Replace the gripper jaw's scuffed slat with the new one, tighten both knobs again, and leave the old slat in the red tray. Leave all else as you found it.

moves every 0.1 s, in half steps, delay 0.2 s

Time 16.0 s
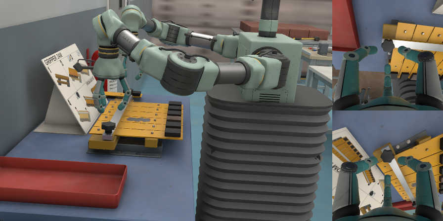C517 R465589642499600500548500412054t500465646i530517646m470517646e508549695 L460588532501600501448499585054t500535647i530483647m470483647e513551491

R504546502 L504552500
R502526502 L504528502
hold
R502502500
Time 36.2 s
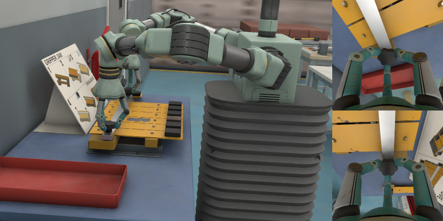C517 R466602642500600500412500547033t500477646i522512646m478513646e511533696 L460602533500600500597500523033t500524647i522487646m480487646e517530491

Rt500507497i490495496m509495496 Lt500494498i492505497m507505497
Rt500499500i501500500m500501500 Lt500501500i501500500m499500500
R502496504500502500500t500498500i502501500m499501500 L504496502500502500500t500502500i501499500m498499500
R502496504500504500500t500497500i502501500m498502500 L502496502500504500500t500503500i502499500m497499500
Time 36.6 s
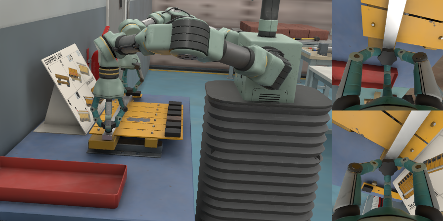C517 R466601642500600500400500506034t500477646i522512646m478513646e512532695 L461602533500600500579500561034t500525647i523487647m480487646e517528492

R502496502500508500500t500497500i502501500m497502500 L502496500500510500500t500504500i503498500m497498500
R502498502500516500500t500491500i506504500m494503500 L502496500500516500500t500508500i507496500m492496500
R504498500500534500500i506504500 L502498500500534500500i505497499m493497500
R504498500500554500500i504503500 L502498502500554500500t500504499
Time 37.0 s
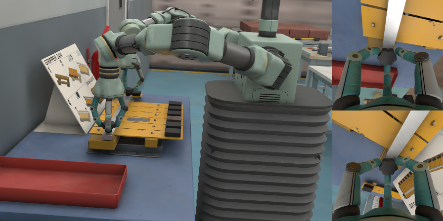C517 R465601642500600500400500508041t500473646i526514647m475515646e512532695 L461602533500600500580500560041t500529647i526486647m477485646e517528492

R504498500500586500500i501501500m498501501 L502498502500586500500i501499500
R502498502500614500500t500500501e494520500 L502496502500614500500m499500500
R502498502500634500500 L504496500500634500500
R502498500500642500500 L504496500500642500500
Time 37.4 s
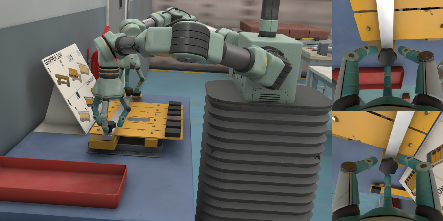C517 R466601642500600500406500533054t500465646i531517647m471517646e511532695 L461602533500600500593500537054t500535647i530483646m470482646e517531491

R502498500500646500500 L504498500500644500500
R504498500500646500500 L502498500500646500500
R502498502500646500500 L502498500500646500500
R504496502500646500500 L502498500500646500500
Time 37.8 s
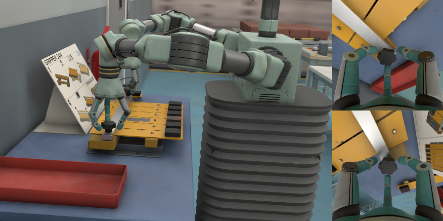C517 R465601642500600500456500590054t500465647i531517647m470518647e511535696 L461602533500600500592500462054t500535646i531482647m470482646e516537489

R502498502500646500500 L502498502500644500500
R504498500500646500500 L502496502500644500500
R502498500500644500500e492530498 L502496502500644500500
R502498500500644500500 L502496502500646500500
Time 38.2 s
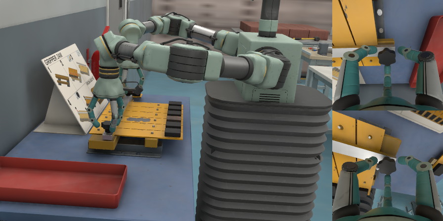C517 R466601642500600500536500593054t500466647i531517647m470518647e511538697 L461602533500600500535500406054t500535646i531482647m470482646e516543488

R502498502500644500500 L504498502500646500500
R502498502500646500500 L504498502500646500500
R502498502500646500500 L504498502500644500500
R504498500500646500500 L502496500500644500500
